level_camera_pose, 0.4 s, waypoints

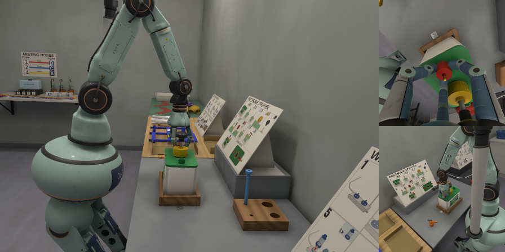R -29 360 1166, 0 100 -6, 60 -5 -80, 22, tips 0 -17 145, 23 9 146, -11 11 145. Base. Camera 1278, 1 22 97, 100 -5 0
R493590542500600494560495420022t500500500i500500500m500500500 B500500500

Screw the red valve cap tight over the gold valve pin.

R493590542500600494560495420027t500497500i503501500m497502500
